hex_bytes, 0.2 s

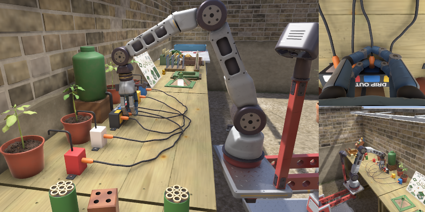R -127 362 960, 10 99 -1, -15 0 -99, 0, tips 18 -7 148, 18 6 148, -18 12 146, -18 -12 146. Base. Camera 409, 0 33 95, 100 1 0

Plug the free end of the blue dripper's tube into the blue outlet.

800800800800800800D8B80062A891800A3F8EA8009FB8CE8006058D4800800800
